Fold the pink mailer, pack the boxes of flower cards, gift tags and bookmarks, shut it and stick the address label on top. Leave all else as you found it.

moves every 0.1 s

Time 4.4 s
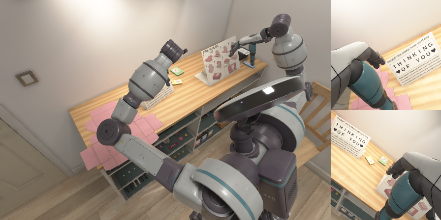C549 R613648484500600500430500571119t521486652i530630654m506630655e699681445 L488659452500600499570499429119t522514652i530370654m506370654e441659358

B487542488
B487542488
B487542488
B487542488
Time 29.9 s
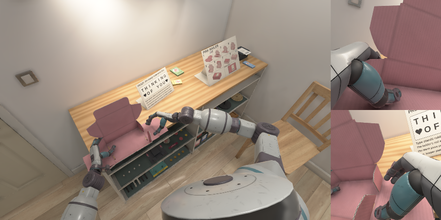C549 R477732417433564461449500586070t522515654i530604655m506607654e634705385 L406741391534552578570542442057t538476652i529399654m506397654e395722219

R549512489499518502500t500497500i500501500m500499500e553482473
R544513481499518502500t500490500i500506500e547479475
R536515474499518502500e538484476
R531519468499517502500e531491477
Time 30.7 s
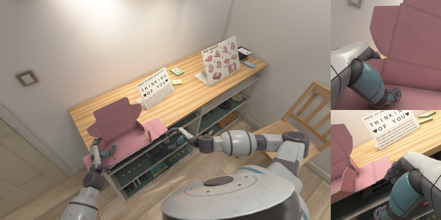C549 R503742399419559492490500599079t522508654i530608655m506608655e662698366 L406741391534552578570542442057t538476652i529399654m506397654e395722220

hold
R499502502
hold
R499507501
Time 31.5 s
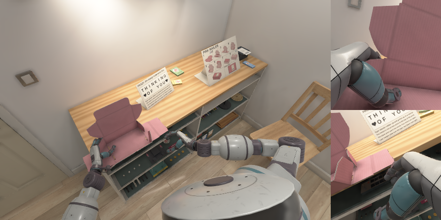C549 R500752398420559491489500599079t522508654i530608655m506608655e660706363 L407741391533552579569544442057t538475652i529399654m506397654e396723219

R473513503 L501514501501500505500
R469507505e473527507
R469505504e472524508
R475500505 L500514502500499504500
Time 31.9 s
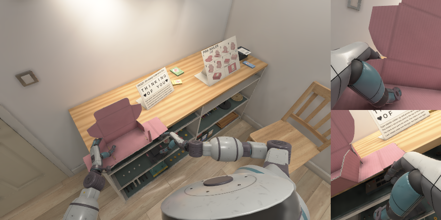C549 R488754399420559491489500599079t522508654i529608655m506608655e650717365 L407741391532552579568545443056t539474652i529398654m506397654e397724219

R485491504501500499500
R493481503504500498500
R497473502506501497500
R496469501509502496500e492496510
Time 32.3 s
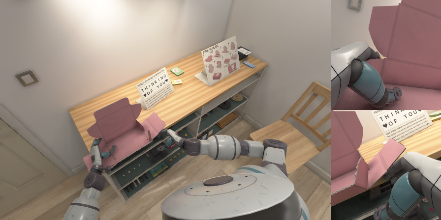C549 R485745400421561496490494599079t522508654i529608655m506608655e646719367 L407741391532552580568546443056t539474652i529398654m506397654e398725219

R491470498513503494500i501501499
R486474495517503492500
R481479492519503491500
R480485492520504491500t500502500i500497500m500497500
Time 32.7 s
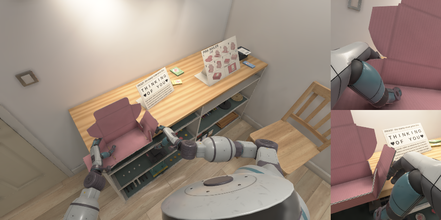C549 R480735398428568515493471596079t522508654i530608654m506608655e637724370 L407741391532552579568545443057t539474652i529398654m506397654e397725219

R480487494520504491500t500504500i500496501m500496500e464523504
R483489496518503492500m500496500e468517505
R488490500515503494500t500501500i500497500m500499500e476511504
R491493502512503496500t500507500i500493500m500497500
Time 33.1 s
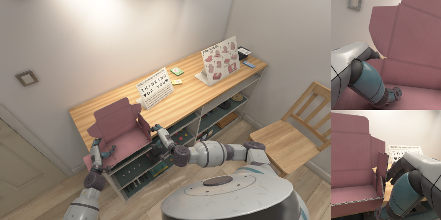C549 R475730397437569535494450587072t522511654i529603655m506604655e624731372 L407741391532552579568545443057t539474652i529398654m506397654e397725219

R493493503510504498500t500517499i500487499m500494499
R494495503508504500500t501528496i500481498m500490498
R494495503508505501500t501522497m500491499
R494496503510504501500t501512498i501493499m500495500
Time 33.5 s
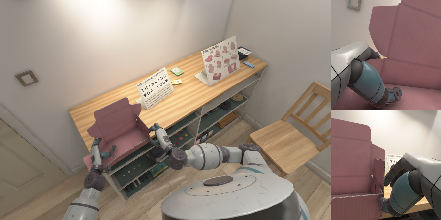C549 R473727398440564547499440580034t522535651i529585653m506594653e618735371 L407741391532552579568546443056t539474652i529398654m506397654e397725219

R493497502514502500500t500496501i501503501m500501501
R493498501517501499500t500485502i501512502m500504501
R492498500518500499500t500483502i500513502m500505501e496503499
R492500500517497496500t500491501i500505500m500498500e501496504
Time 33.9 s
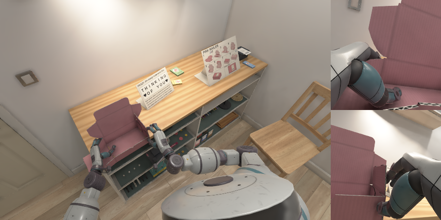C549 R471725399441552562499423563056t521521653i529597655m506598654e616738369 L407741391532552580568546443056t539474652i529398654m506397654e397725219

R492501499515492491500t500494500i500502500m500499500e509485511
R493503498513489486500e514477516
R492502498513487484500i501501500
R492503498511487483500t500503500i501499500
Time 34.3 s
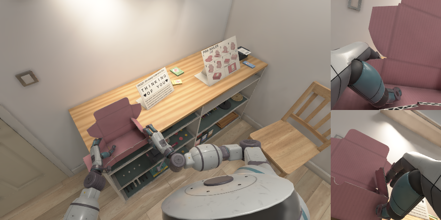C549 R469725398442551564474414545059t521517653i529598655m506596654e620731375 L407741391532552579568546443056t539474652i529398654m506397654e397725219

R493504499507488483500t500508500i501495500m500498500
R494505499504489483500
R494506499503489483500e506471520
R494506501502489482500t500505499i501494499m500498500e503467522
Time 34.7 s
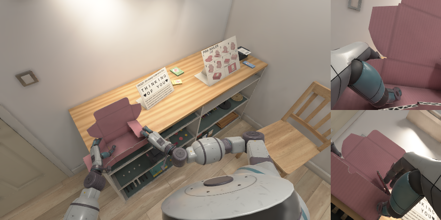C549 R467727396446560559448421533050t521524653i529595655m506594654e623720382 L407741391532552580568546443056t539474652i529398654m506397654e397725219

R494507503499488478500m500498500e500462525
R495507503498490480500t500503500i500495499m500498500e497466522
R497505503498494488500i500496500e498480512
Rt499502500m500498500e500493504
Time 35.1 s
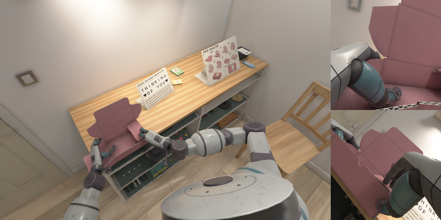C549 R466729396454571553429435527045t522527653i529592654m506592654e622708390 L407741391532552580568546443057t539474652i529398654m506397654e397725219

Rt499503500i500497500
Ri500496500m500498500
Rt499501500i500497500
R498502504500500501500i500499500
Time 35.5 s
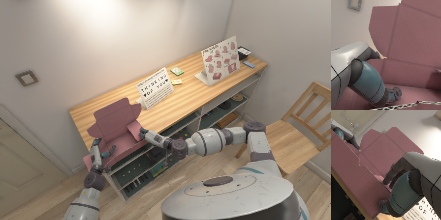C549 R466729396454572553429435527043t522527653i529591655m506590654e622708390 L407741391532552580568546443056t539474652i529398654m506397654e397725219

R498503508500499502500t500501500
R496504509499500495500
R493507508498503482500t499499500
R490508506496505475500i501498500
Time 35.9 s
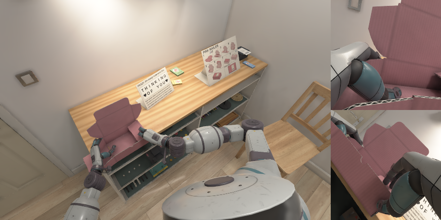C549 R465730398465578552422445530043t523527653i529591655m506590654e618706392 L407741391532552580568546443056t539474652i529398654m506397654e397726219

R490509505495505474500t498497500i501499500m500501500e455482523
R495509504494502481500t498494500i500504500m500504501
R499507504493498490500t498494500m500504501
R503505503492496497500 L500513501
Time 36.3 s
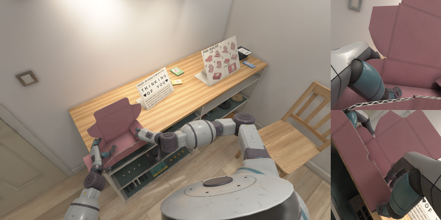C549 R464731398482586547413464533053t521521653i530594655m506596654e607700399 L407741391532551580568546443056t539474652i529398654m506397654e398726219

R504502504492496500500t500499500i500501500
R503503503494496500500t501497500i500504500m500503501
R503504503496495499500t501496500i500505500m500504501
R503505504497493498500
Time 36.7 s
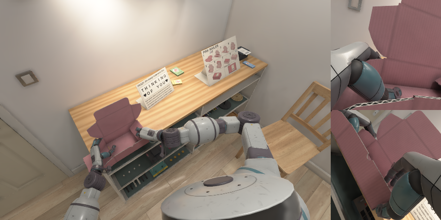C549 R465731398479589540410466528062t521518653i530598655m506601655e612697399 L407741391532551580568546443056t539474652i529398654m506397654e398726219

R504504504497493497500t500499500i500501500m501500500
R505504506498490495500t500497500i500503500m501502500
R505505508499484493500t500499500i500501500m500498500
R504505511500478493500m500497500
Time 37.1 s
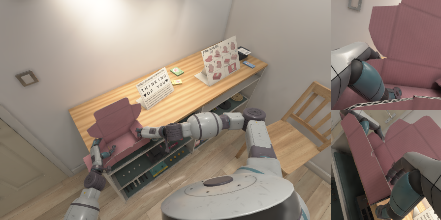C549 R467731399478590537404473510066t521516653i530600655m506605655e617690399 L407741391532551580568546443056t539474652i529398654m506397654e398726219

R502505514499473495500t500501500m499500500e514465505
R500504515499472496500t500503500i500497500e509465506
R498503515498475497500t500506500i500496500m500497500e502468507
R496503514498478498500t500506500e496474507
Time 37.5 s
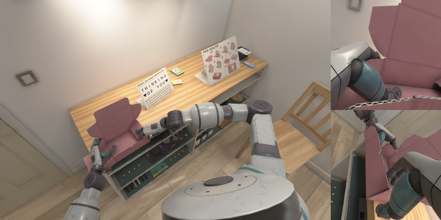C549 R467732403470591527406477474061t521520653i530600655m506603655e620677402 L407741391532552580568546443056t539474652i529398654m506397654e398726219

R495502513498480498500e491486506
R494501513497480498500t500503500i500496500e488502504
R492501511496480498500t500503500i500494500m500497500e483511504
R490502511496482497500t500503500
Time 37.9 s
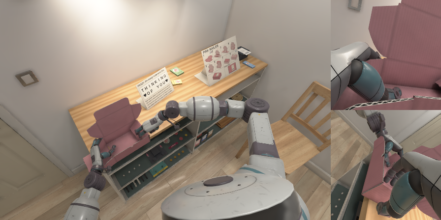C549 R464732407466593515416478450054t522524653i530597655m506600655e616676403 L407741391532552580568546443056t539474652i529398654m506397654e398726219

R489504509497485495500t500503499i500494499m500497499
R490508508501491491500t500503499i500494499m500497499
R491512506505497488500t500503500
R493514504507500488500m500498500
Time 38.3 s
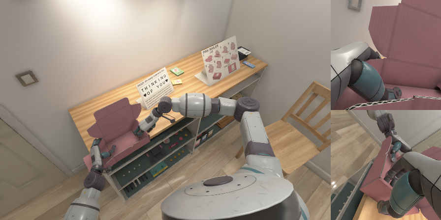C549 R461734409476596515420489440047t522527653i530593654m506597654e605677406 L407741391532552580568546443056t539474652i529398654m506397654e398726219

R495514502507500490500t500502500i499496500m500498500e481488506
R497513501505500494500t500502500m500498500
R499511502t500502500i500496500m500498500
R500509502499500500500t500502500m500498500
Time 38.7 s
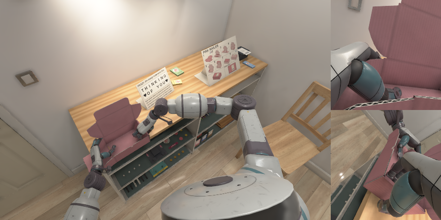C549 R461739409483596520420498440042t522530653i530590654m506595654e600674408 L407741391532551580568546443056t539474652i529398654m506397654e398726219

R500506502498500501500t500502500i500496500m500498500
R500505501498500502500t500503500i500496500m500498500
R500505502498500503500t500504499i500496500m500498500
R501504503497500505500t500505499i500495499m500497500
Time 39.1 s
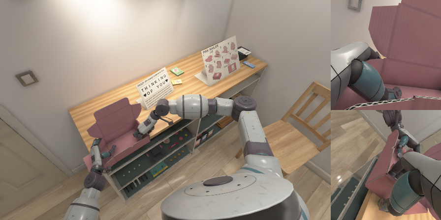C549 R461740409479596517420493440036t522533652i530587654m506592654e602676407 L407741391532552580568546443056t539474652i529398654m506397654e398725219

R503504504496500506500t500505499i500494499m500497500
R504503505495500507500t500505499i500494499m500497500
R504502506494500508500t500505499i500493499m500497500
R504502505495500507500t500505499i500492499m500497500
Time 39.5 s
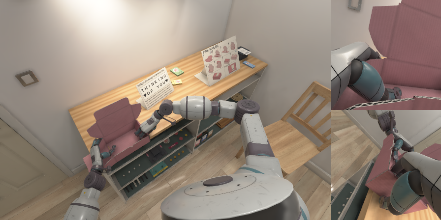C549 R462740409469595510421481441028t522539651i530588654m506589654e607681405 L407741391532551580568546443056t539474652i529398654m506397654e398726219

R504501505496500507500t500505499i500490498m500497499
R504500505496500506500t500505499i500488498m500496499
R504500505496500506500t500505499m500496499
R503500505t500504499i500487497m500495499
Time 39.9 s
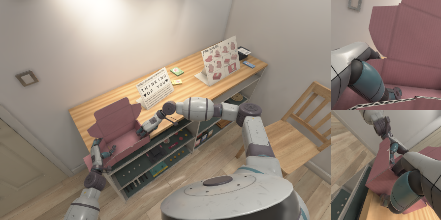C549 R463740410462592505423471442023t522544650i530587655m506588654e610685403 L407741391532551580568546443057t540475652i529398654m506397654e398726219

Rt501505499i499486497m500495499
Rt501506499i499485497m500494499
Rt501507498i499485496m500494498
Rt501508498i500484496m500494498
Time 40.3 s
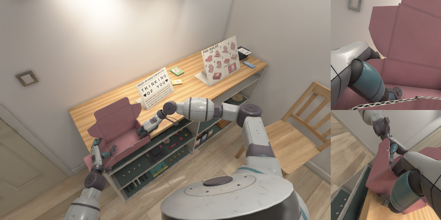C549 R463740410461592505424471442021t522545650i530586655m506587654e611685403 L407741391532551580568546443057t540475652i529399654m506397654e398726219

Rt501509497
Ri500484496m500493498
Rt501510496i499483495
Rt501511496i499482495
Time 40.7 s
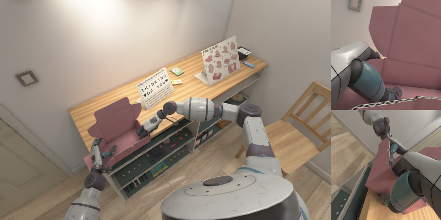C549 R463740410461592505424471442020t522545650i530585655m506586654e611685403 L407741391532551580568546443057t540475652i529398654m506397654e398726219

Rt501512496
Ri500482495m501493498
R501500503499500501500t502515495i500481495m501492498
R501500503497500504500t502516495i500481495m500492498
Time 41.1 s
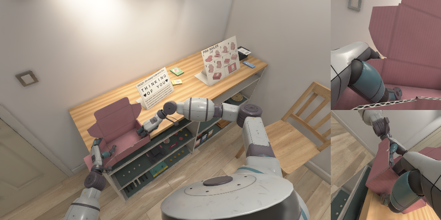C549 R463740410460592504424470443016t522546650i530581654m506583653e611686403 L407741391532551580568546443057t540475652i529398654m506397654e398726219

R502499503495501507500t502517494i499481495m500492498e509508495
R502498503495501509500t502517494m500493498
R501497502495500508500t502518493i499484495m500493498
R499497502497500505500t502518493i500490497m500495499
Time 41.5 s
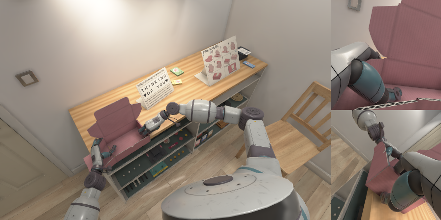C549 R463740411452588499427459446007t522548650i529573653m506577652e614690400 L407741391532551580568546443057t540475652i529398654m506397654e398726219

R499497502500500501500i500489497
R498499500503499495500t502520492
R498500499505499491500i500489496m500495498
Rt502520492i500488496
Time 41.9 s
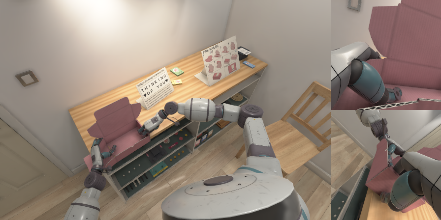C549 R463740411460591504424469443005t523549650i530573653m506577652e612686402 L407741391532551580568546443057t540475652i529398654m506397654e398726219

R498501500501499498500
hold
R499501501
R498501500501500497500
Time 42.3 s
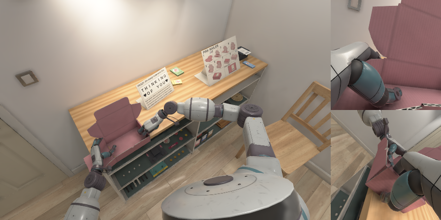C549 R463740411460592504424469443005t523549650i530573654m506577652e612686402 L407741391532551580568546443057t540475652i529398654m506397654e398726219

R497503499507500489500e487480509
R496504498511500482500t501520492i500487496m500494499
R496505498513500481500
R496506499512500482500
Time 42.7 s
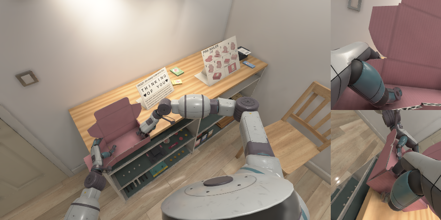C549 R463740410480596519420495440004t522549651i530573654m505575653e604677406 L407741391532551580568546443057t540475652i529399654m506397654e398726219

R497507500511500484500e472478509
R498509501510500485500t502522491i499486495
R499511501509500487500
R500510502506500492500t501516494i500491497m500498499
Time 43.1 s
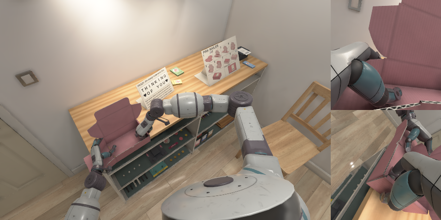C549 R462740410497595530421516441005t523547652i529572653m506573652e594669409 L407741391531551580568546444056t540475652i529399654m506397654e398726219

R500508503500500500500t500505498i501499500m500501500
R501506503495500506500t500501499i501501500
R502503503493500509500t500501499i500502500m500502500
R501501503493500509500t500500499i500503501
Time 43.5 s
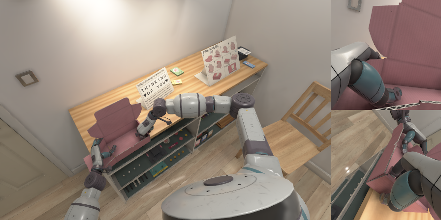C549 R462740410488596524420505440008t523546652i530573653m506574652e598672408 L407741391531551580568546443056t540475652i529399654m506397654e398726219

R500498502495500506500m500502501
R500496502t500498500i500504501m500504501
Ri500503500
Ri500501500m500501500
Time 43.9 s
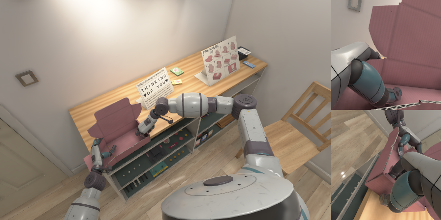C549 R463738410484597521420500440013t523544651i530577654m505578653e601673408 L407741391532551580568546443056t540475652i529399654m506397654e398726219

Rt499495501i500501500m500501500
Rt499494501i500501500
R499497501t499494501i500502500m500501501
R498483501m500501501e500488502
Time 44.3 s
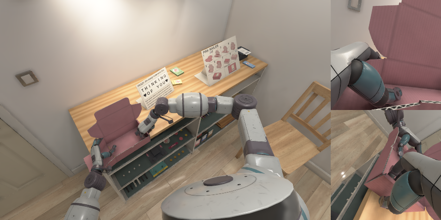C549 R463737410484597521420500440020t522538652i530579654m505579654e601673408 L407741391532551580568546443056t540475652i529399654m506397654e398726219

R498469501t500500501i500499501m500500501
R499464501t500501500i500499500
R500469501t500499500i499500500
R499478501t500502500i500497500m500497500
